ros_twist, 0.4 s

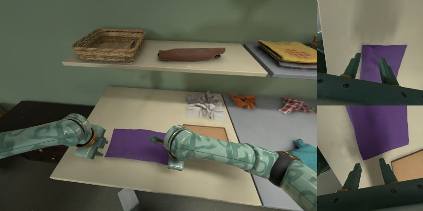R 343 -34 899, 21 1 -98, 98 -8 20, 42. L 350 271 899, 20 -1 -98, 98 -8 20, 43. Base. Head 6 46. Camera 136 8 1406, 69 7 -72, 10 -99 0

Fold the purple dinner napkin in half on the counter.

right_twist: {linear: {x: -0.007, y: 0.044, z: -0.001}, angular: {x: 0.11, y: 0.03, z: -0.63}}
right_gripper: {position: 0.047}
left_twist: {linear: {x: 0.070, y: -0.034, z: 0.008}, angular: {x: 0.10, y: 0.11, z: -0.63}}
left_gripper: {position: 0.047}
cmd_vel: {linear: {x: 0.000, y: 0.000}, angular: {z: 0.000}}
head: {pan: 0.00, tilt: 0.00}
